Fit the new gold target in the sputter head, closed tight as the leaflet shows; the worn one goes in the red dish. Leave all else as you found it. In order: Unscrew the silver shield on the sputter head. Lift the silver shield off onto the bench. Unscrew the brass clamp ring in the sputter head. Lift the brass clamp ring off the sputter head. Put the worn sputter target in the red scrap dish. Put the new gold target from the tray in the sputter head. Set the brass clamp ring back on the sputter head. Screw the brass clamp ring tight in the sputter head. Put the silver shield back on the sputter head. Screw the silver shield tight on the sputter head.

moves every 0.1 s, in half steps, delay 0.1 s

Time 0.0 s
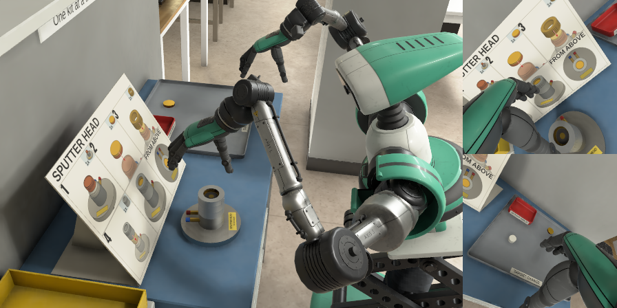C535 R522651555501600500402501521096t515488623i521606624m504606625r487607622l472604602e590637615 L485657460500600500597500478096t515512623i521394624m504394625r487393622l472396602e544655391

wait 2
R500502500 L500502500
Re506490502 Le508490496
Re510482502 L500502500e512482493
R502498500e514476503 Le518474491
Re514478505 Le516476491
R498502500e516472503 L498502500e518470491
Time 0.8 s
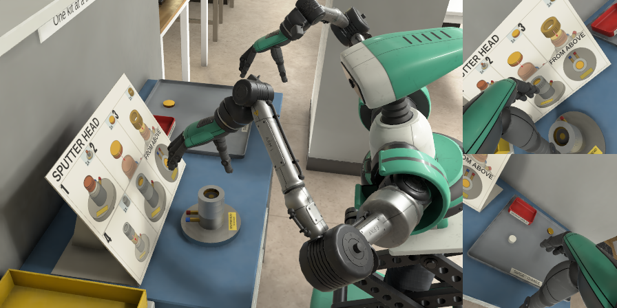C535 R523651555501600500402501521096t515488623i521606624m504606625r487607622l472604602e592633616 L486658460500600500597500478096t515512623i521394624m504394625r487393622l472396602e547651390

R498502500e518468503 Le520464491
Re516468503 Le520466491
Re518462503 Le522460491
Re518460501 Le522456491
Re516464501 Le520460493
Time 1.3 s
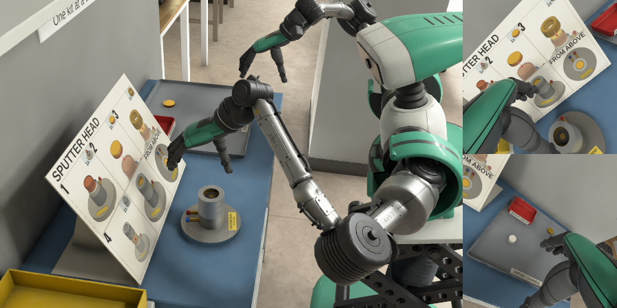C535 R522651555501600500402501521096t515488623i521606624m504606625r487607622l472604602e597624616 L485658460500600500597500478096t515512623i521394624m504394625r487393622l472396602e553641388

Re514466501 L500502500e518464495
Re514462501 Le518460495
Re514460499 Le518456495
R502498500e512464499 Le516458495
Re510468498 L500500500e512464497
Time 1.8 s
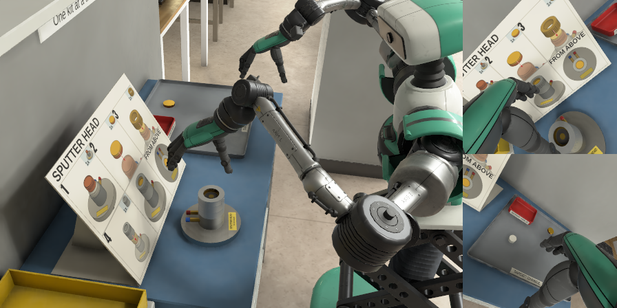C535 R523651555501600500402501521096t515488623i521606624m504606625r487607622l472604602e600614616 L486658460500600500597500477096t515512623i521394624m504394625r487393622l472396602e557630386

Re508470498 L498498500e510468498
Re508474498 Le510474500
Re506478498 Le508476498
R502498500e504484500 L502498498e506482498
Re502488500 Le504488496
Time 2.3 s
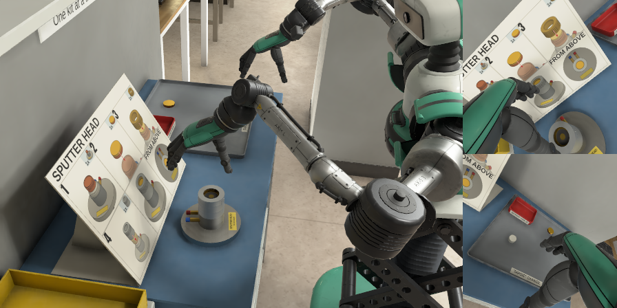C535 R523651555501600500402501521096t515488623i521606624m504606625r487607622l472604602e602608616 L486658460501600500597499477096t515512623i521394624m504394625r487393622l472396602e559624386

hold
hold
hold
hold
hold
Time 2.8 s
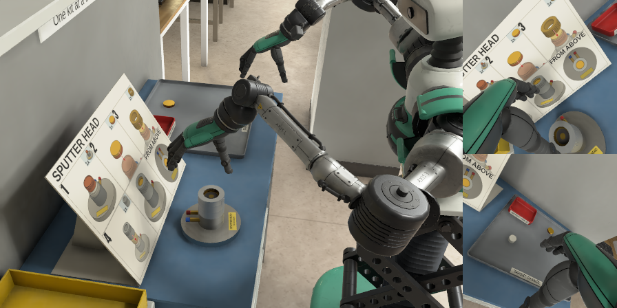C535 R522651555501600499402501521096t515488623i521606624m504606625r487607622l472604602e602607616 L485658460500600500597500478096t515512623i521394624m504394625r487393622l472396602e560623386

hold
B504501505
B512504515
B521507527
B528509536
B533511541
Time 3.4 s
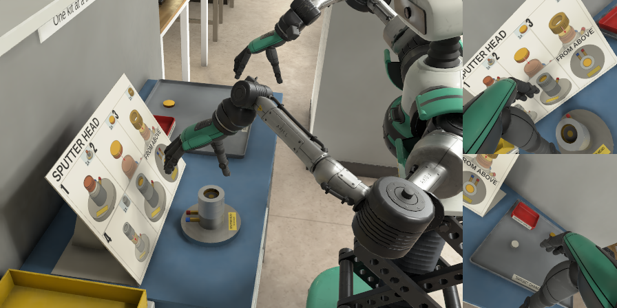C535 R514650549500600499401500516096t515488623i521606624m504606625r487607622l472604602e586607613 L482657452500600500599500483096t515512623i521394624m504394625r487393622l472396602e559623380

B534512543
B532511541
B527509536
B521506526
B512503515
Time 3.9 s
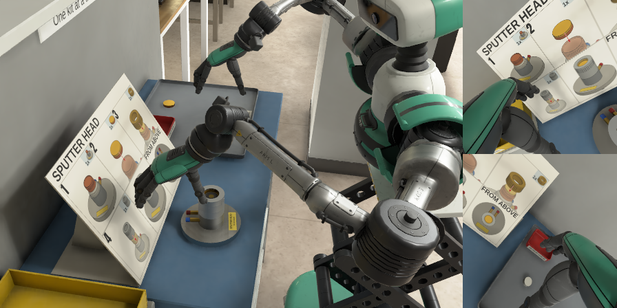C535 R490651529501600500400501502096t515488623i521606624m504606625r487607622l472604602e555607604 L472658428501600500600499497096t515512623i521394624m504394625r487393622l472396602e559623370

hold
hold
hold
hold
hold
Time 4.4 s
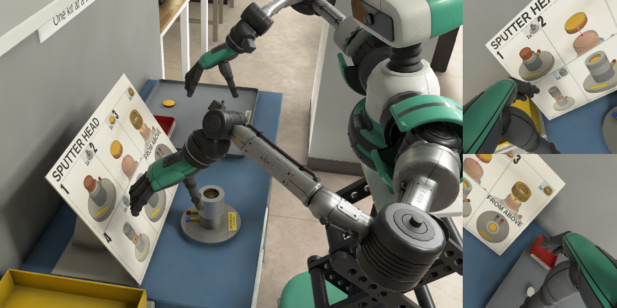C535 R488650527501600500400501501096t515488623i521606624m504606625r487607622l472604602e553607603 L472657426500600500600500498096t515512623i521394624m504394625r487393622l472396602e560623369

hold
hold
hold
hold
hold
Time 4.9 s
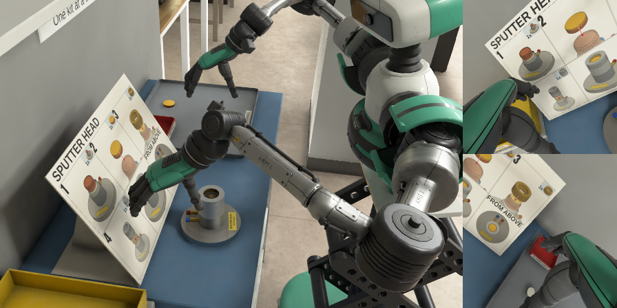C535 R488651527501600500400501501096t515488623i521606624m504606625r487607622l472604602e553607603 L471657426500600500600500498096t515512623i521394624m504394625r487393622l472396602e559623369

E497503
E479521
E449550
E419580
E404595
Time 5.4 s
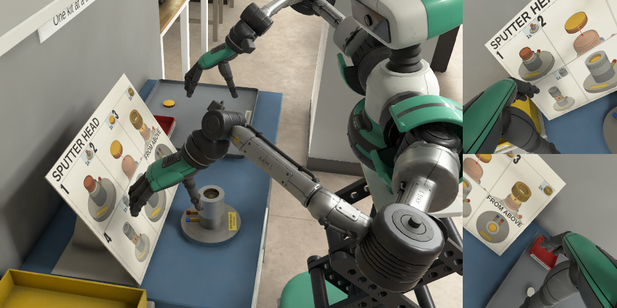C535 R488651527501600500400501501096t515488623i521606624m504606625r487607622l472604602e553607603 L471657426500600500600500498096t515512623i521394624m504394625r487393622l472396602e559623369

E411589
E438561
hold
hold
hold
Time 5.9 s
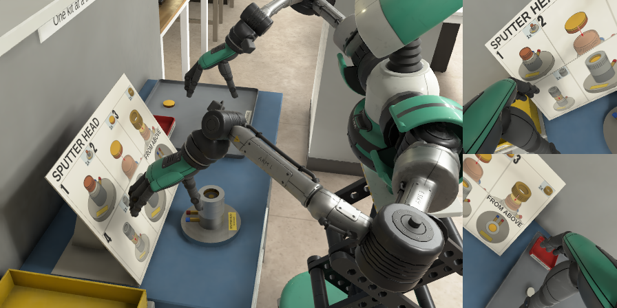C535 R488651527501600500400501501096t515488623i521606624m504606625r487607622l472604602e553607603 L471657426500600500600500498096t515512623i521394624m504394625r487393622l472396602e559623369

hold
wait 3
Lr500501500
Li501500500m501500500r500518501l500505503
Li502500500r500547490l503533506
Li502500500m502500500r502562461l507560489
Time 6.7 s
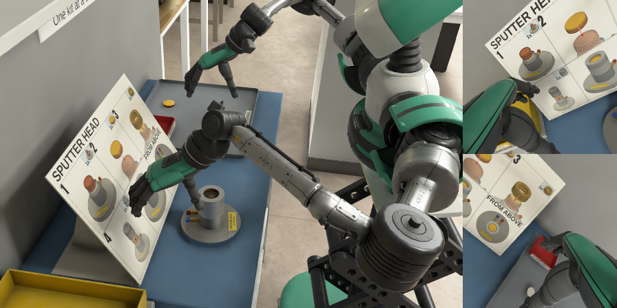C535 R488651527501600500400501501096t515488623i521606624m504606625r487607622l472604602e553607603 L471657426500600500600500498096t515512623i522395624m505394625r487416621l473407607e559623369

Lr503543450l507556460
Lr502517459l502528455
Ll501504470
Ll500499492
Lr500500497l501500496
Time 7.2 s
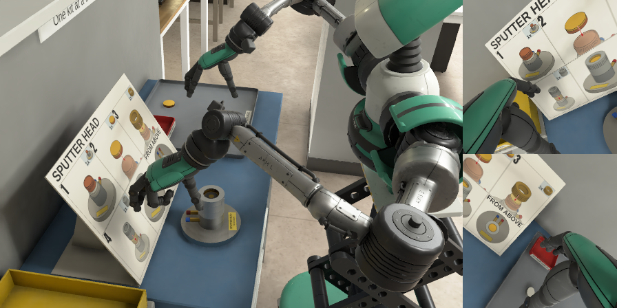C535 R488651527501600500400501501096t515488623i521606624m504606625r487607622l472604602e553607603 L471657426500600500600500498096t515512623i523394624m506394625r490460567l478461562e559623369

Rr500499500
Ri501500500m501500500r500482501l500495503
Ri502500500r501452490l503467506
Ri502500500m502500500r502438461l507440489
Rr502457450l507444460
Rl502472455
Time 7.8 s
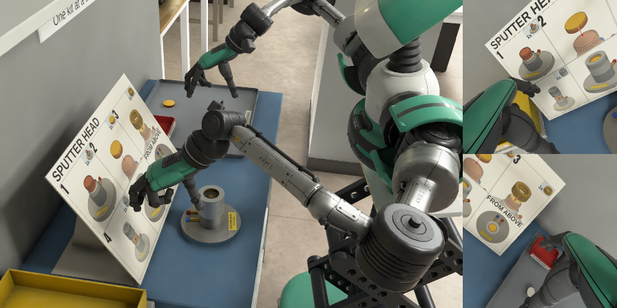C535 R488651527501600500400501501096t515488623i523606624m506606625r489541586l478543590e553607603 L471657426500600500600500498096t515512623i523394624m506394625r490460566l479461560e559623369

Rr501498481
Rl501500492
R500500502t500502501i500495501m500498500r500500495l501500496 L500500502500502500500t500498501i501505501m500502500
R498506517500496500500t500507501i500489501m500492500 L506502509500516500500t500493501i501511501m500508500
R496514536500490500500t500511501i501486501m500488500 L515506519500534500500t500489501i500514501m500512500
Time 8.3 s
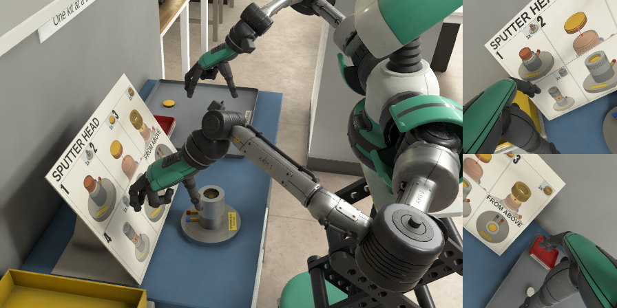C535 R488651528501600500400501500096t515491624i523599625m506603625r490540566l479539561e554608604 L472658427500600500600500494096t515509624i524401625m506397625r490460566l479461560e560623369

R493520559500482500500t500513501i501488500m500488500 L522508532500556500500t500487501i500511500m500512500
R491526576500478500500t500512500i500489500m500488500 L528510543500570500500t500490500i500504500m500510500
R488530583500476500500t500512500i500489500m500488500 L531512546500580500500t500495500i500502500m500505500
R487528581500476502500t500511500i500496500m500488500 L531514546500582500500t500497500i500502500
R489524568500480502500t500505500i500496500m500495500 L531514546502584500500t500490500i500507500m500505500r500499498l500500498
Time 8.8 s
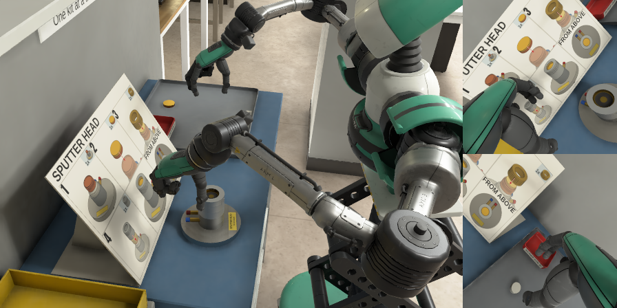C535 R485658546500600500402500481057t515510624i524582626m506583625r490540566l479539560e567617613 L479661437500600499578499438070t515496624i524411626m506410625r490460566l479461560e561625368

R493518551500486500500t500504500m500496500 L531512548502584500500t500498500i499500500m500501500r500499500l500499500e476506512
R496510528500492500500l500500499 L531514548502584500500t500501500i500498500r500500501l500500501e467504518
Rt500512499i499494499m500493499r500501498l500500498 L531514548500584500500i500497500l500500501e460506523
Rt499500500i500499500m500499500r500501500l500500499 L531512548500584500500e450508532
Rt500498500i500501500m500501500r500500501 L531514546500582500500t500501500e447510537
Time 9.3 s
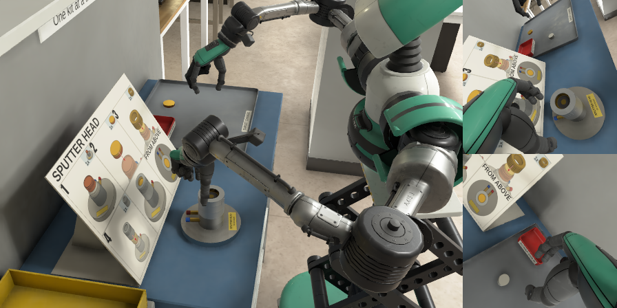C535 R483660553500600500403500474043t515519624i523577625m506576625r490541565l478539559e572620615 L487664450499600499515500401067t515494625i524412626m506412625r490460566l479461560e552627374

Rl500500501 L528512541502572498500e453510535
L522508534502558498500
L513506520500534500500
hold
hold
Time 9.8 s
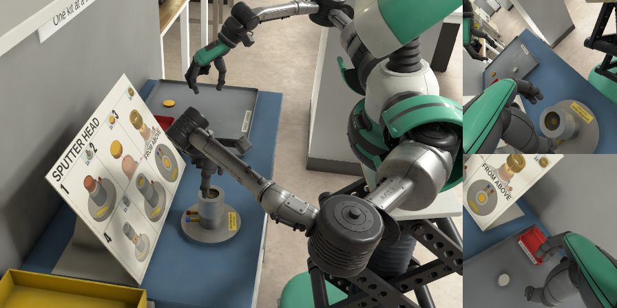C535 R483660553500600500403500474050t515514624i523579625m506579625r490540566l478539560e571620615 L491666457500600500473500404068t515494625i524412626m506412625r490460566l478461560e544629380

hold
L500516498t500499500i500501500m500502500
L498532498t500497500r500500499
L498542498500500498500t500488500i500505500m500506500r500500498l500500498
L500540498t500498500i500501500m500501500r500499500l501500500
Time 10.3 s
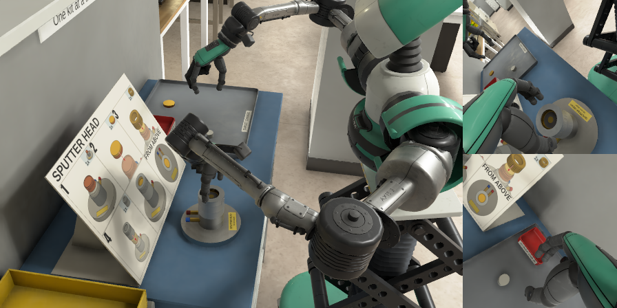C535 R483660553500600500403500474050t515514624i523579625m506579625r490540566l478539560e571620615 L491672456500600500474500403061t515490625i524414626m506414625r490460565l478461559e544631380

L500534500t500502500r500500501
L500524500t500502500i500502500m500503500l500500501
L500514500t500501500i500509500m500505500
L502508500t500501500i500510500m500505500
Lt500496500i500501500m500502500
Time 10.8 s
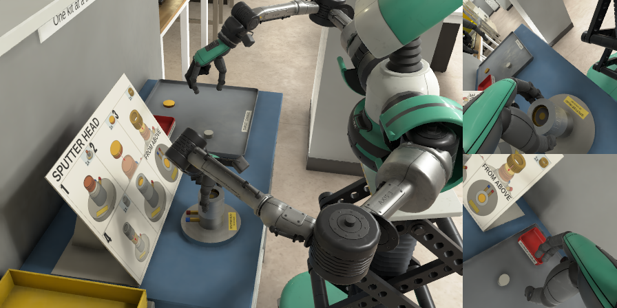C535 R483660553500600500403500474050t515514624i523579625m506579625r490540566l478539560e571620615 L491677457501600500474500404057t515491625i524419626m506418625r490460566l478461560e544633380

Lt501484498i499504499m500506498r500500497l501500498
Lt501474496i499509499m500511498
Lt502473495i499513499m500513497r500500497l501500497
Lt502472494i499517498m500517496r500500497
L500498500500490500500m500518496r500500497l501500497
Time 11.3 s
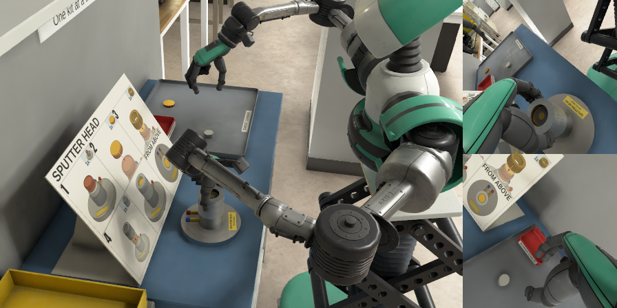C535 R483660553500600500403500474050t515514624i523579625m506579625r490540566l478539560e571620615 L491678456501600500474500404052t515486624i524419626m506419625r490460563l479461557e544633380

L500500500500480500500m500517496r500500497
L500500498500468500500r500500497l500500498
L500500498498460502500t504471494l500500498e526488478
L498498498498450502500t506471494r500499497l500500498
L498498498500444500500
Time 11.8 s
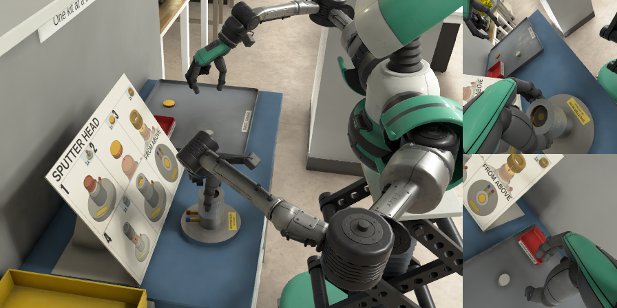C535 R484660553500600500403500474050t515514624i523579625m506579625r490540566l478539560e571620615 L491677456500600500502500400052t512486624i525420626m507419625r491460558l479461553e549631375

L498500498500444500500t508471494l500499499
L498500498500450500500
L500500498500468502500r499499499l500499499
hold
L502500500500498500500t501470494r499499499l500499499
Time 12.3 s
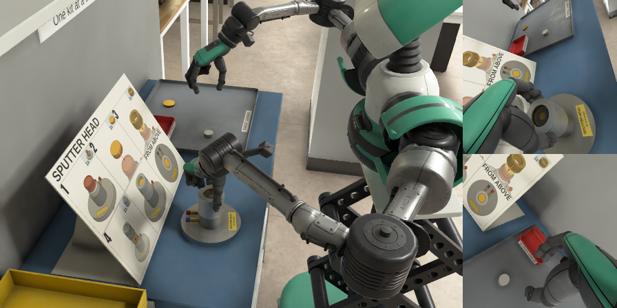C535 R483660553500600500403500474050t515514624i523579625m506579625r490540566l478539560e571620615 L491677456500600500535500406052t517487625i524420626m506420625r490459557l478459552e555630372

hold
L500500498500496500500
L500500498500474500500r500498500l500499500
L502500498500448500500
L502500498498424500500
L502500500498410500500e505486497
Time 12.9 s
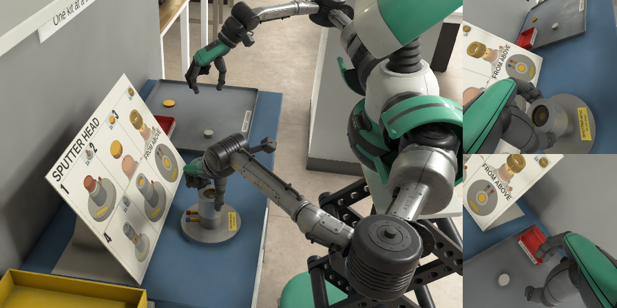C535 R483660553500600500403500474050t515514624i523579625m506579625r490540566l478539560e571620615 L491677456500600500557500418052t516487625i524420626m506420625r490457556l478458551e557630370

L502500500500402500500
L500500500500398500500
L500500500500396500500
L500500502498396500500
L500500502498396500500e422496563
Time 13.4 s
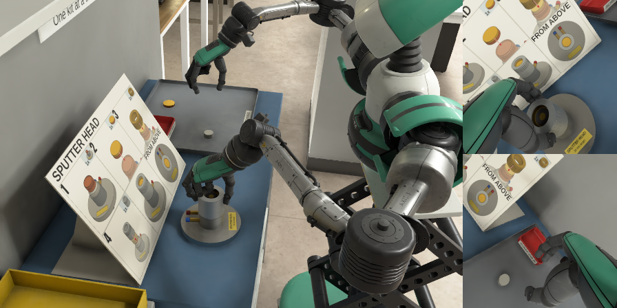C535 R483660553500600500403500474050t515514624i523579625m506579625r490540566l478539560e571620615 L491677456501600501600499492052t516487625i524420626m506420625r490457556l478458551e548629376

L500500502498398500500
L500500502498398500500e426488580
L499500504498398498500e433464583
L499500504498398498500e444434587
L501500504498398498500e457422583
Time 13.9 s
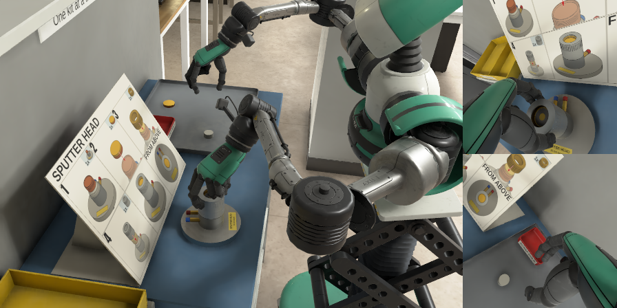C535 R483660553500600500403500474050t515514624i523579625m506579625r490540566l478539560e571620615 L491677456500600501561500580052t515487625i524420625m506420625r490457556l478458551e531622395

L500500502500396498500e469424583
L498500502500400498500t502476496i498511499m500512498e480428576
Re500500500 L499498504500418498500t501491499i499504499m500505499e492438563
L499498504500442498500t500501500i500499500m500499500e498454546
L500498502502468498500
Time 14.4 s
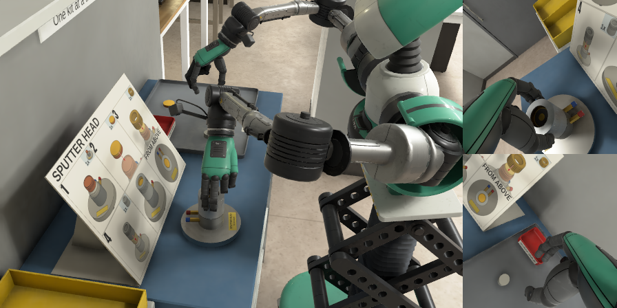C535 R483660553500600500403500474050t515514624i523579625m506579625r490540566l478539560e571620615 L491677456500600499488501599054t514488624i524419625m506418625r490457556l478458551e526605412

L500500502t501502500i500499500m500499500
Lt501502500i500498500m500499500
Lt501506500i500495500m500496500r500501501l500500501
L500498502500500500500t500505500i500495500m500495500r500502503l501502503
Lt500502500i500498500r500503504l501503504
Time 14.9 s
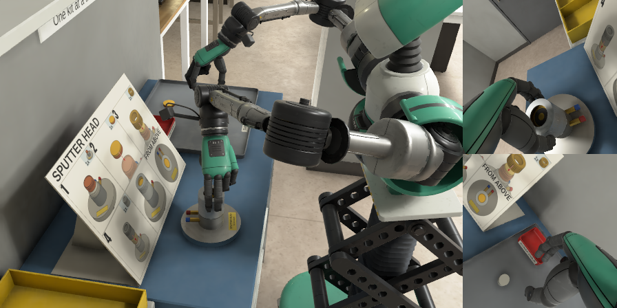C535 R483660553500600500403500474050t515514624i523579625m506579625r490540566l478539560e571620615 L491677456500600500483500599063t515492625i524415626m506415625r490457557l478458552e526605413

L502500500500510500500m500499500r500502506l500501504e505484503
L502500500500530500500m500501500r500500504l500500503e511468504
L502498500500556500500r500500504l500500503
L502498500500584500500m500501500e524474468
L502500500500600500500r500500502
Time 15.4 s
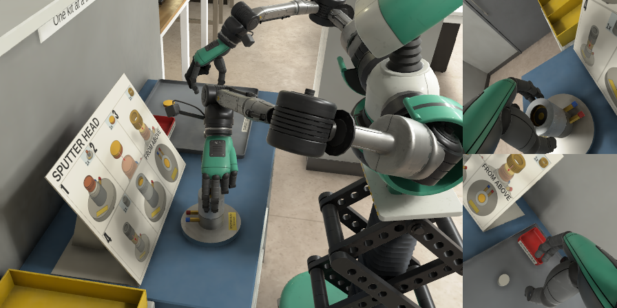C535 R483660553500600500403500474050t515514624i523579625m506579625r490540566l478539560e571620615 L491677457501600500511500599065t515493624i524414625m506413625r490459564l478460558e529599410

L502498498500606502500r500500502l501500501
L502498498500606502500
L502498498500606500500
L502500498500608500500l500501501e559518409
L500498498500608502500
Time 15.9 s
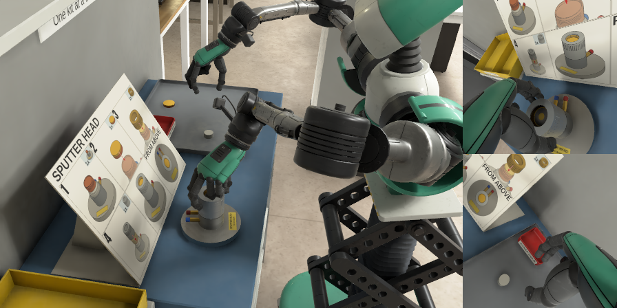C535 R483660553500600500403500474050t515514624i523579625m506579625r490540566l478539560e571620615 L491677456501600499592499540065t515493624i524414625m506413625r490460566l479461559e541600390

L500500498502606502500
L500500498502606500500e566566420
L497500497502602500500
L495500497502594500500
L496498499502586502500
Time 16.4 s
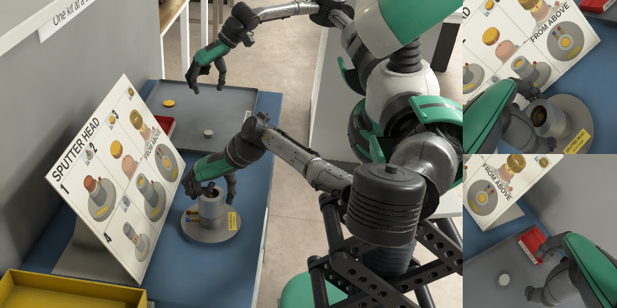C535 R483660553500600500403500474050t515514624i523579625m506579625r490540566l478539560e571621615 L491677456501600499591499458065t515493624i524414625m506413625r490460566l478461560e556611373

L498498498502582500500
L500498498502582500500
L498498498502584500500
R500500500 L498500498502590498500
L498500500502596498500
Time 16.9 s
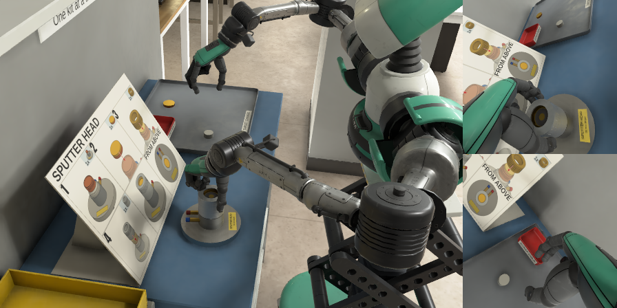C535 R483660553500600500403500474050t515514624i523579625m506579625r490540566l478539560e571620615 L491677456500600499530499405065t515493624i524414625m506413625r490460566l478461560e554616373

L500500500502602498500e443512539
L500500500502606498500
L500498502502608498500
L500500502500608498500e432510571
L500500500500608500500e436498578
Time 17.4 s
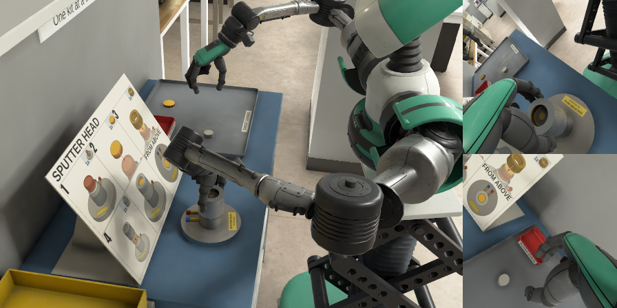C535 R483660553500600500403500474050t515514624i523579625m506579625r490540566l478539560e572620615 L491677456500600500449500414065t515493624i524414625m506413625r490460566l478461560e537620387

L500500500500608500500
L500500500498608498500
L502500500498604498500t500498500i500502500m500503500e461496572
L500498500498584498500t500492500i500508500m500508500
L500498500496558501500t500499500i499500500m500501500
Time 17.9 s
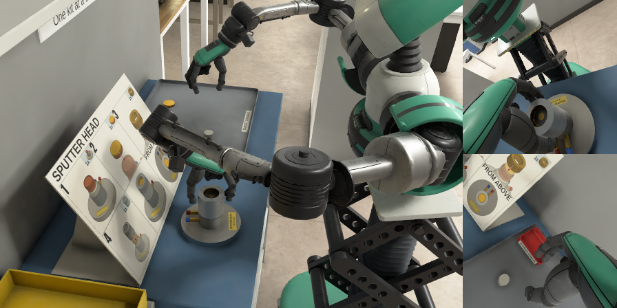C535 R483660553500600500403500474050t515514624i523579625m506579625r490540566l478539560e571620615 L491677456500600501400501490062t515492625i524415625m506415625r490460566l478461560e526619404

L500500500498530500500t501492500i499504500m500504500r500500499l501499499
L500500498498510500500t501483498i499508499m500507498r500500497l501499497
Lt502471495i499515499m500514497
Lt502472494i499514498r500500497l501500497
L502498500500496500500t502471494i499516498m500516497r500500497
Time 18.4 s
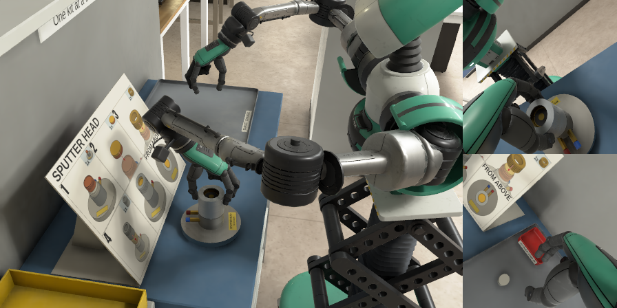C535 R483660553500600500403500474050t515514624i523579625m506579625r490540566l478539560e572620615 L491677456500600500400500509052t515486624i524419626m506419625r490460563l479460557e525619406

L502498500500472500500r500500497l500500498
L502498500500444500500r500500497l500500498e515498468
L500498500500416500500r500500497l500500498
L500498500500400500500
L500498500500390500500t503470493r500499497l500499498e550498421
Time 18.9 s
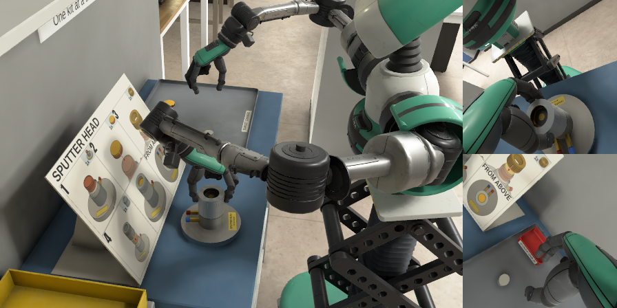C535 R483660553500600500403500474050t515514624i523579625m506579625r490540566l478539560e572620615 L491677456500600499406500465052t514486625i524420626m506419625r490460559l479460554e530620397

L500498500500388500500
L500498500500388502500
L500498500502390502500e571496424
L500500500502390502500r500499499l500499499
L500500500500390500500e571484443
